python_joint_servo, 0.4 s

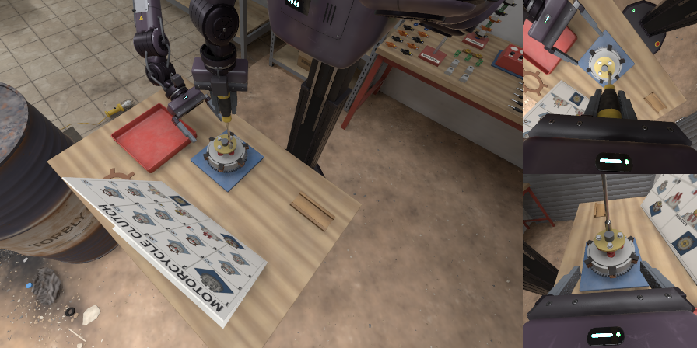R joints 74 74 -124 107 -15 33 -149, 337 -178 936, 1 84 -54, 100 -1 0, 110. L joints 114 0 -105 108 -70 18 58, 340 -69 1104, 1 1 -100, -64 77 0, 29. Torso joints 860. Base. Camera 611 255 1539, -38 -28 -88, -65 76 4
right.servo_j([1.285, 1.296, -2.171, 1.872, -0.257, 0.583, -2.596])
right.gripper.move(0.110)
left.servo_j([1.984, 0.002, -1.824, 1.887, -1.214, 0.308, 1.015])
left.gripper.move(0.029)
torso.move(0.860)
base.move(0.000, 0.000, 0.000)

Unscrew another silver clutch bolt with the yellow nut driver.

right.servo_j([1.284, 1.295, -2.171, 1.871, -0.256, 0.583, -2.597])
left.servo_j([1.978, 0.002, -1.823, 1.874, -1.219, 0.315, 1.953])
left.gripper.move(0.000)
